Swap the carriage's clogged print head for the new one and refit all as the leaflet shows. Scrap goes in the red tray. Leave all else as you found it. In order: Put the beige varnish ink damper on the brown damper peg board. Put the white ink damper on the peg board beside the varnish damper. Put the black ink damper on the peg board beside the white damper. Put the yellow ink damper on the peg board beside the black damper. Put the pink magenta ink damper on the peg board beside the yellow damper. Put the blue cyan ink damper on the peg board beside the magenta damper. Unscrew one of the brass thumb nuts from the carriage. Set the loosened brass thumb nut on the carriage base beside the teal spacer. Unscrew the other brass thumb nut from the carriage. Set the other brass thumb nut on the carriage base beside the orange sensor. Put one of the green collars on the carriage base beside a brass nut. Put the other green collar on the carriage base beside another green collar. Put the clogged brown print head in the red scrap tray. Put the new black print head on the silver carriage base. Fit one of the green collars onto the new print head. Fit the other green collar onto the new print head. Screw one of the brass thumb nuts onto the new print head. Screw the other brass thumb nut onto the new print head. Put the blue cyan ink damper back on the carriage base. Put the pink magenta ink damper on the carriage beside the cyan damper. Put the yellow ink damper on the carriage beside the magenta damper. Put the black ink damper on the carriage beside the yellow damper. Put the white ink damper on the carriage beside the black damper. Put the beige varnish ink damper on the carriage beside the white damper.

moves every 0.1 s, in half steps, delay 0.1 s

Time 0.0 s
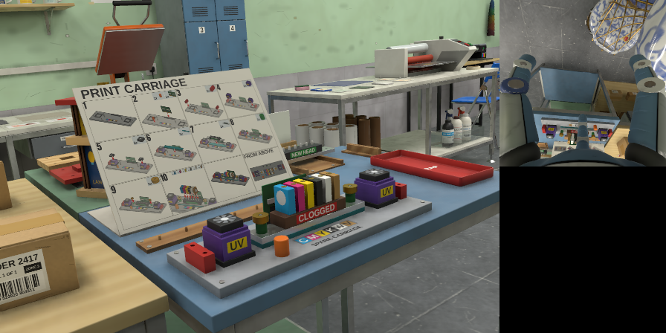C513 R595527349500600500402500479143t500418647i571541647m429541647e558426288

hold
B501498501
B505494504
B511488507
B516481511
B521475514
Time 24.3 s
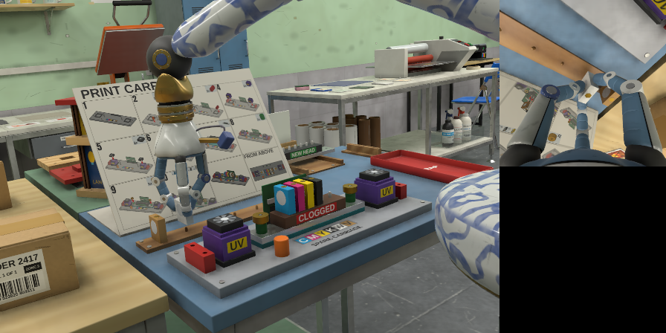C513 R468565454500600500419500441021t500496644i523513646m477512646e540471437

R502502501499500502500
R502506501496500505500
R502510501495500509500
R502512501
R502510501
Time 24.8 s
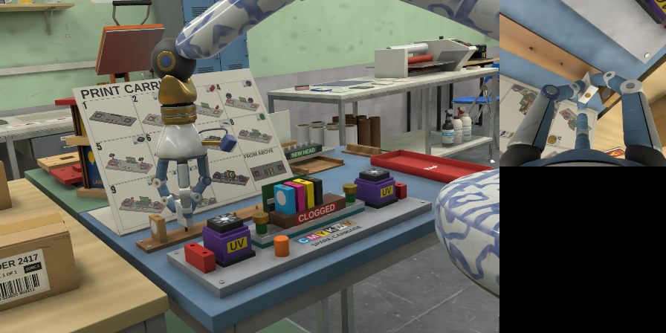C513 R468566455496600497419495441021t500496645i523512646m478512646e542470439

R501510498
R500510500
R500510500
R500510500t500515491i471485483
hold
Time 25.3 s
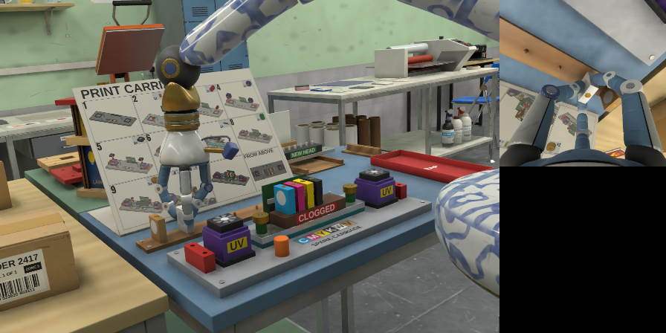C513 R468569454496600497419495441021t500496645i523512645m478512646e541471439

R500500500
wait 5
Rt500512493i477489488m523489488
R502500501t500504498i492496497m508496497
Rt500499500i501500500m499500500
Rt500499500i501500500m499500500
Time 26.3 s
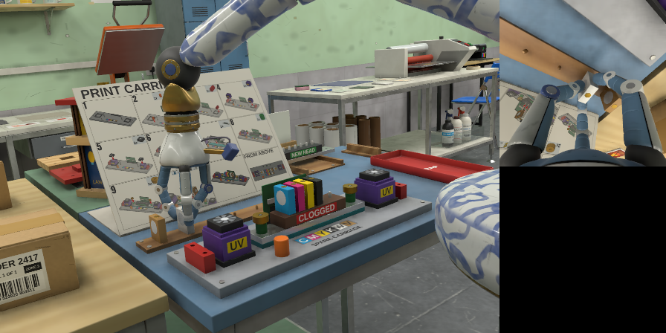C513 R468569454496600497419495441023t500495645i524513646m477512646e541471439

Rt500498500i501500500m499501500
Rt500498500i501501500m499501500
Rt500492500i504503500m496503500
R500496500t500481501i510507500m490507500
R500478500t500476501i511507500m489507500
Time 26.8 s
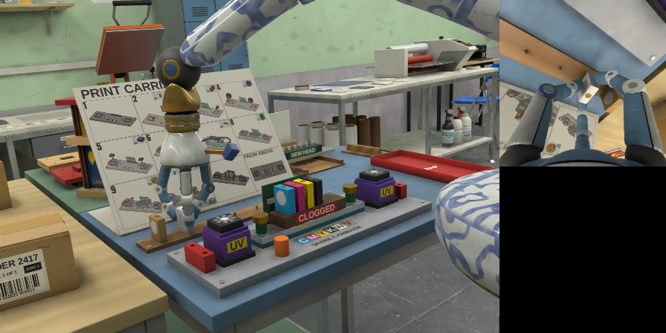C513 R468569454496600497419495441030t500491645i527514646m474514646e541471439

R500456500t500482501i507505500m493505500
R504426500i501501500m499501500
R516406497i498499500m502499500
R539404493501500498500t500499500i497498500m503498500
R563418492t500499500i496498500m504498500
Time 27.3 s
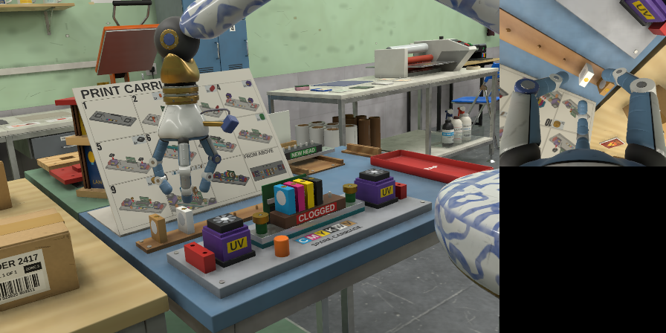C513 R469555454496600497419495441060t500467647i535520646m465520646e546464438

R586448488501500496500i496498500m504498500
R604476486i496498500
R611492484500500496500
R611498482500500496500
R611502482
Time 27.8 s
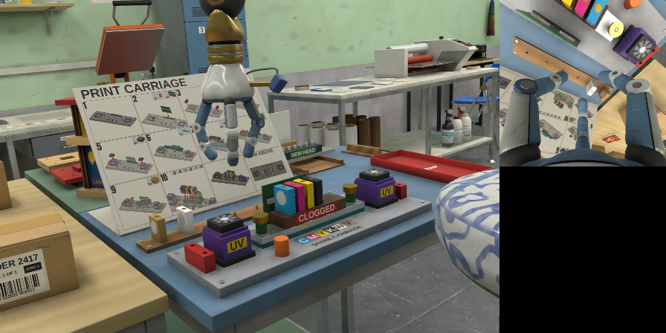C513 R493543451497600499419497441053t500466647i530517646m470517646e564444433

R611504484501500496500
R608512485
R599524486500500496500
R563542492
R523552496
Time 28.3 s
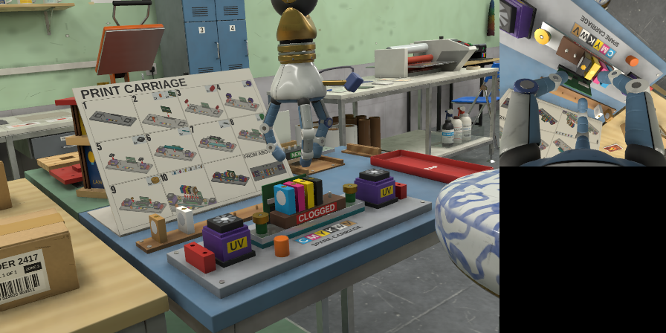C513 R521546447499600500419499441053t500466647i530517646m470517646e581433425

R503548499
R502536501
R502522501
R500512500
hold
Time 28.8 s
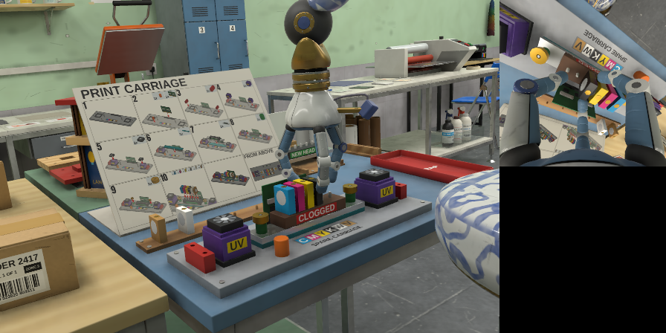C513 R524557446500600499419500441053t500466647i529517646m470517646e577435429

hold
Rt500503500i498499500m502499500
Rt500505500i497498500m504498500
Rt500505500i497498500
Rt500505500i497498500m503498500
Rt500505500i497498500m503498500
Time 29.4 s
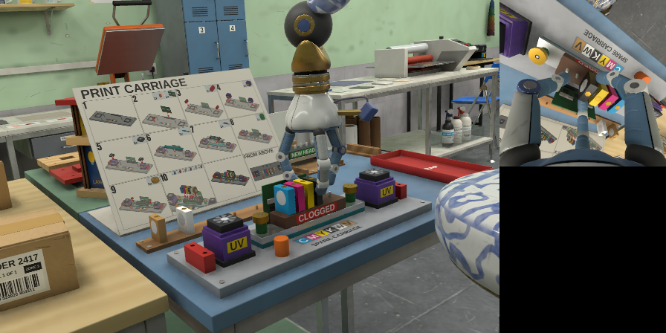C513 R524557446500600499419500441045t500471647i527515646m473515646e577435429

Rt500505500i497498500m503498500
Rt500505500i496498500m504498500
R500500500t500505500i501501500m499501500
Rt500505500i501501500m499501500
Rt500505500
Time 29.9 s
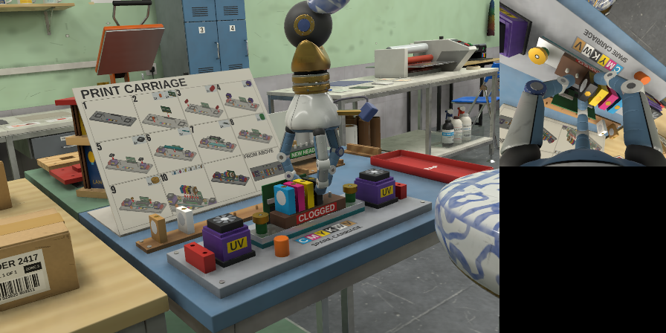C513 R524557446500600499419500441037t500479647i525514646m474515647e577435429

Rt500505500
Rt500505500
Rt500505500
Rt500505500
Rt500505500
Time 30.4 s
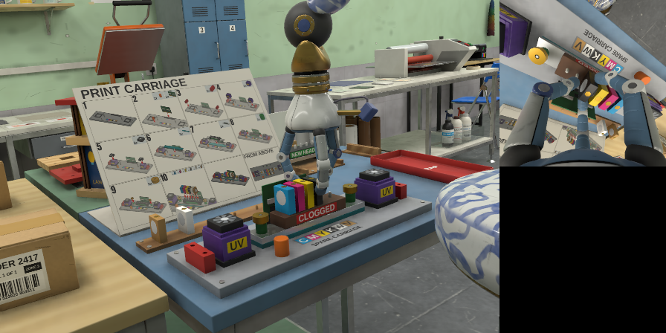C513 R524557446500600499419500441033t500486647i526515646m474515647e577435429

Rt500505500
Rt500505500
hold
Rt500505496i491495497m509495497
Rt500502500i498499500m502499500
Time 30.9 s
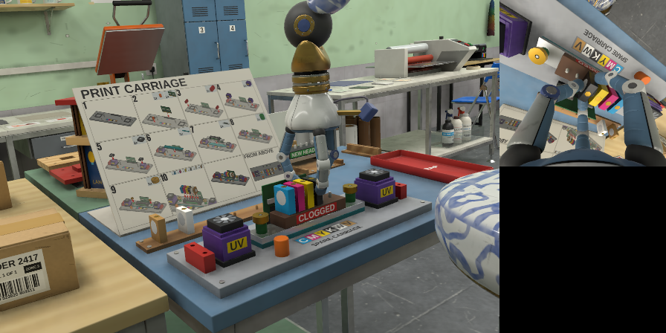C513 R524557446500600499419500441028t500494647i526515646m474515647e577435429

Rt500502499i498499499m502499499
Rt500510495i487493495m513493495
Rt500518488i476487487m524486487
Rt500521486i472484484m528484484
hold
Rt500519487i473486485m527486485
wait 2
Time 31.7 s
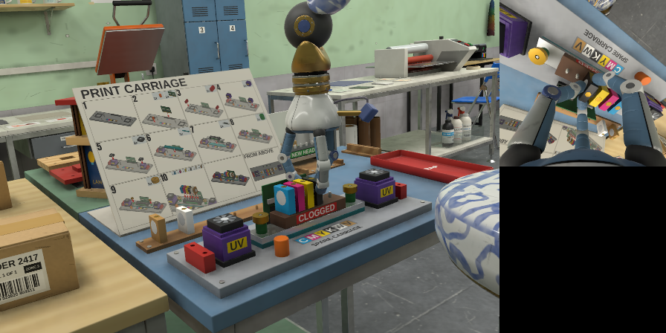C513 R524557446500600499419500441021t500497645i523512645m477512645e577436429

hold
hold
hold
hold
R500492500
R500482500
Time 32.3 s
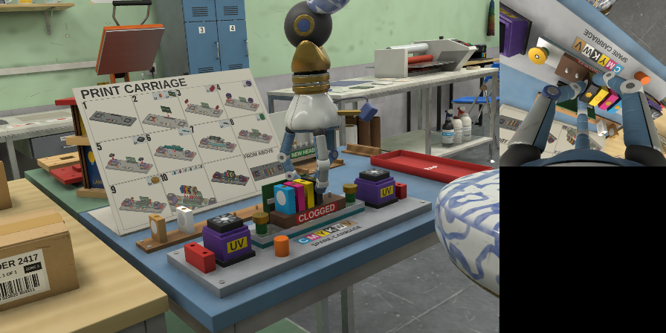C513 R524556446500600499419500441021t500498644i523512645m477513645e577435428

R500476500
R500474500
R500460500t500517488
R496444505
R479444528
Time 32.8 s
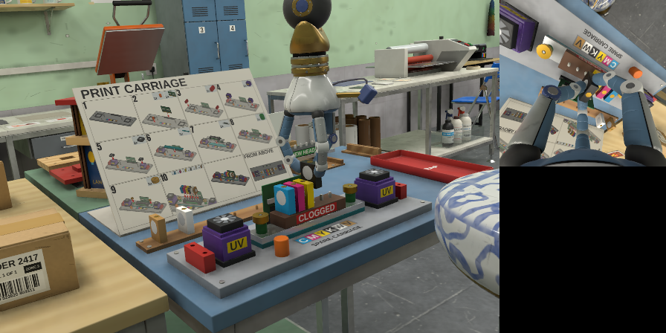C513 R524547446500600500419500441021t500498644i523512645m477513645e582432425

R456452554
R432474562t500517489i472487485
R416492554
R402500538502502501500
R397502523i472486484m528486484
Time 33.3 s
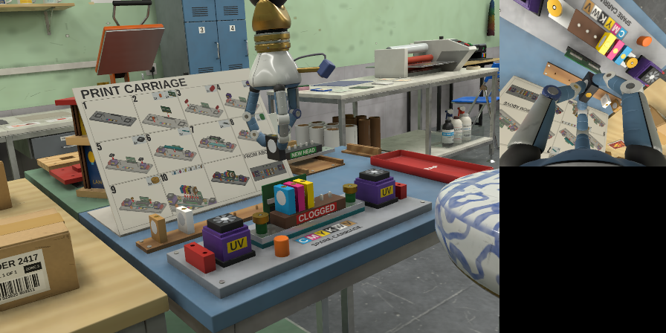C513 R505540460501600499419500442021t500498644i523513645m477512645e572440434

R395508512
R397520508
R413548503
R434574500
R459588502
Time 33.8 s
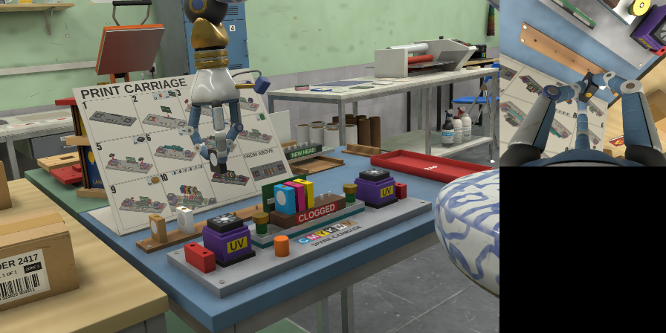C513 R483547462501600499419500442021t500498644i523513645m477512645e556453439

R480588501
R494566500
R499542497
R501522498
R500510500m528487484
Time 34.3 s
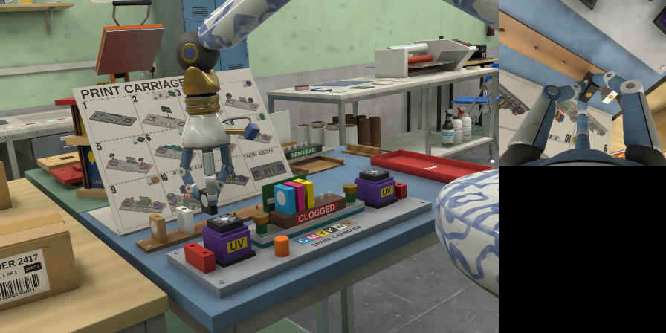C513 R479564462500600500419500442021t500498644i523513645m477512645e548464441

hold
R500500500
hold
hold
Rt500516490i472487484m529487484
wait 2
R502502501499500502500
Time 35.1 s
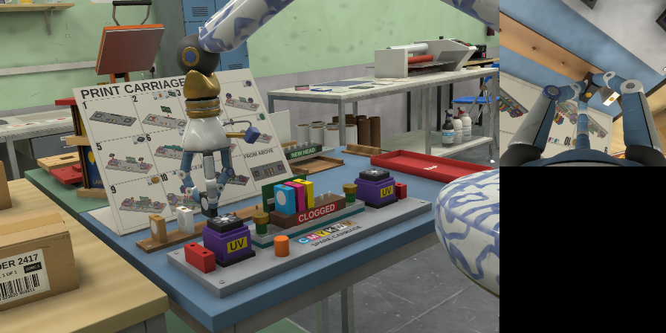C513 R479565462500600500419500442021t500498644i523512645m477513645e547465441

R504504500496500505500
R506506500496500505500
R504510501
R500512500
R500512500
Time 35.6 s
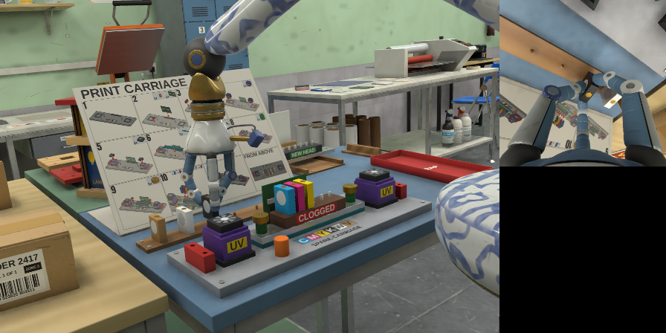C513 R479567462497600498419497442021t500498644i523512645m477513645e549464443

R500510500
R500510500
R500508500
R500500500
hold
hold
